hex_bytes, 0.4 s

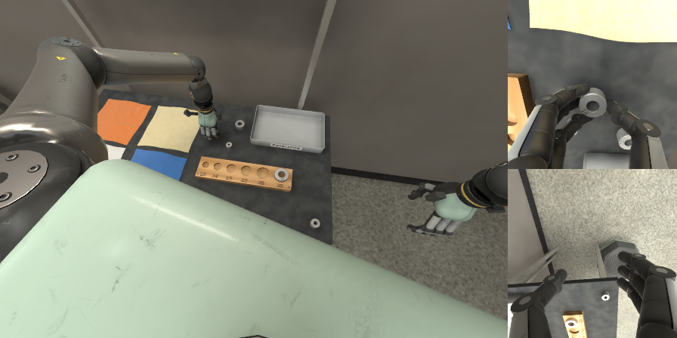R 473 541 128, -1 100 -1, -16 -1 -99, 77, tips 0 -48 145, 23 46 147, 0 47 147, -23 46 147. L -184 689 526, 0 100 0, 17 0 99, 33, tips 0 27 144, 23 -13 146, 0 -24 147, -23 -3 145. Base. Camera 734, 0 90 44, 100 0 0

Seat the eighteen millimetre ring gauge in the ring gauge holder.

8008008008008008006448008008008008008008008008008008008007E87E1705800800800DA8800800800800800800800800800800800800800800800
